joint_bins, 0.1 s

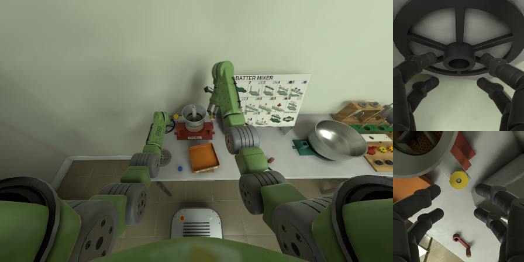R joints -8 35 41 37 121 146 167, 642 -116 237, 0 0 -100, 80 -60 0, 43, tips 18 -30 146, 18 29 147, -18 29 147, -18 -29 147. L joints 0 24 20 40 152 59 96, 735 239 29, 55 16 -82, -28 96 0, 55, tips 19 35 147, 18 -36 147, -18 -35 146, -18 35 147. Torso joints 828. Base. Head 0 55. Camera 108 0 804, 57 0 -82, 0 -100 0

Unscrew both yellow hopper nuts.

128 128 128 128 128 128 128 87 128 128 128 128 128 128 128 128 128 128 128 128 128 123 133 133 127 134 125 104 128 126 128 128 131 128 128 130 128 128 126 128 128 128 128 128 128 128
